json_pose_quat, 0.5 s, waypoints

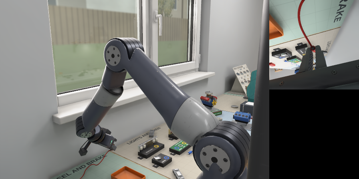R 589 -116 858, 15 -70 -70, 99 14 6, 10. Base. Camera -115 497 1327, 66 -72 -22, -74 -67 -2
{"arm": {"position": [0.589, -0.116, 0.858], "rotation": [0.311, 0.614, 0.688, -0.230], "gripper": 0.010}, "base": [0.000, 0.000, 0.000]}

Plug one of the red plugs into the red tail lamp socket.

{"arm": {"position": [0.560, 0.010, 0.928], "rotation": [0.234, 0.807, 0.523, -0.143], "gripper": 0.000}}
